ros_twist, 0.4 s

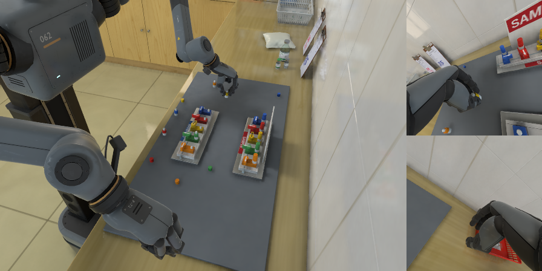R 611 -352 251, 1 1 -100, 100 3 1, 28, tips 17 24 123, 25 68 125, 6 69 124, -13 40 67. L 493 356 100, 1 0 -100, -80 -61 -1, 7, tips 17 -36 123, 25 -59 124, 6 -59 125, -13 -42 57. Base. Camera 786 -545 755, -29 66 -69, 92 40 0

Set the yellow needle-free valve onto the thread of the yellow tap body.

right_twist: {linear: {x: 0.000, y: 0.000, z: 0.000}, angular: {x: 0.00, y: 0.00, z: 0.00}}
right_gripper: {position: 0.028}
right_thumb: {thumb_x: 0.000, thumb_y: 0.000, thumb_z: 0.000}
right_index: {index_x: 0.000, index_y: 0.000, index_z: 0.000}
right_middle: {middle_x: 0.000, middle_y: 0.000, middle_z: 0.000}
right_ring: {ring_x: 0.000, ring_y: 0.000, ring_z: 0.000}
left_twist: {linear: {x: -0.033, y: -0.222, z: 0.010}, angular: {x: 0.01, y: -0.01, z: 0.40}}
left_gripper: {position: 0.000}
left_thumb: {thumb_x: 0.000, thumb_y: 0.000, thumb_z: 0.000}
left_index: {index_x: 0.000, index_y: 0.000, index_z: 0.000}
left_middle: {middle_x: 0.000, middle_y: 0.000, middle_z: 0.000}
left_ring: {ring_x: 0.000, ring_y: 0.000, ring_z: 0.000}
cmd_vel: {linear: {x: 0.000, y: 0.000}, angular: {z: 0.000}}
